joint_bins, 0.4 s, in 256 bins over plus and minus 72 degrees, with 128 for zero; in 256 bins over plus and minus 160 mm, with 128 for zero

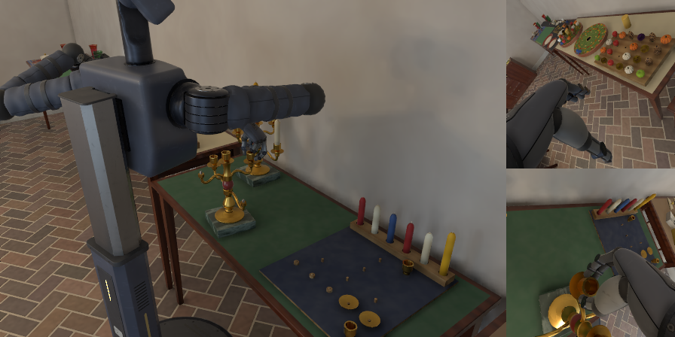R joints 84 17 -99 108 73 -102 159, 432 -38 270, -10 24 -97, 37 -89 -26, 30, tips 14 24 125, 24 69 125, 6 70 125, -10 43 56, -22 42 51. L joints 104 140 -83 133 68 -81 42, 200 579 423, 0 0 -100, -62 -78 0, 96, tips 15 12 123, 21 -106 124, 4 -106 125, -13 -107 122, -28 -104 102. Torso joints 812. Camera -570 -929 889, 67 59 -45, 65 -76 -3

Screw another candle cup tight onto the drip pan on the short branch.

139 139 118 143 111 157 54 85 128 127 128 128 127 128 128 128 128 128 127 130 128 127 129 128 127 131 127 130 126 128 255 128 128 128 128 128 128 128 128 128 128 128 128 128 128 128 122
